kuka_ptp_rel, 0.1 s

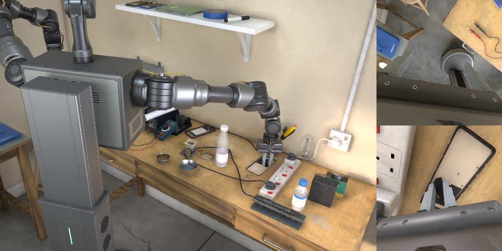R joints 77 56 -121 51 -51 19 80, 482 -646 13, 0 0 -100, -24 97 0, 17. L joints -40 136 29 110 -59 25 145, 479 414 320, 0 0 -100, 0 -100 0, 110. Torso joints 769. Base. Camera -930 -604 950, 85 21 -48, 25 -97 3

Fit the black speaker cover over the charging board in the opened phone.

R: PTP_REL {A1 0.83, A2 0.54, A3 0.06, A4 1.05, A5 -0.65, A6 -0.52, A7 0.03}
R: GRIP(14.6)
